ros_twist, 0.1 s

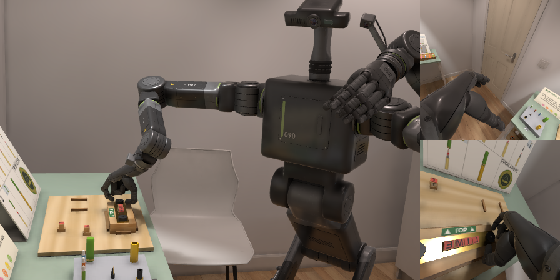R 387 -426 822, 0 0 -100, 22 -98 0, 22, tips 14 21 107, 17 73 108, 6 44 68, -10 40 59, -22 40 53. L 468 225 1211, 43 -60 -68, -86 -50 -10, 96, tips 15 12 123, 21 -106 124, 4 -106 125, -13 -107 122, -28 -104 102. Camera 1345 561 1320, -80 -56 -21, -59 81 7

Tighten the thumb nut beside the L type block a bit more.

right_twist: {linear: {x: -0.005, y: 0.002, z: 0.019}, angular: {x: 0.00, y: 0.00, z: 0.00}}
right_gripper: {position: 0.023}
right_thumb: {thumb_x: 0.013, thumb_y: -0.002, thumb_z: 0.005}
right_index: {index_x: 0.000, index_y: 0.000, index_z: 0.000}
right_middle: {middle_x: 0.000, middle_y: -0.003, middle_z: 0.013}
right_ring: {ring_x: 0.000, ring_y: 0.000, ring_z: 0.000}
right_little: {little_x: 0.000, little_y: 0.000, little_z: 0.000}
left_twist: {linear: {x: 0.000, y: 0.000, z: 0.000}, angular: {x: 0.00, y: 0.00, z: 0.00}}
left_gripper: {position: 0.096}
left_thumb: {thumb_x: 0.000, thumb_y: 0.000, thumb_z: 0.000}
left_index: {index_x: 0.000, index_y: 0.000, index_z: 0.000}
left_middle: {middle_x: 0.000, middle_y: 0.000, middle_z: 0.000}
left_ring: {ring_x: 0.000, ring_y: 0.000, ring_z: 0.000}
left_little: {little_x: 0.000, little_y: 0.000, little_z: 0.000}
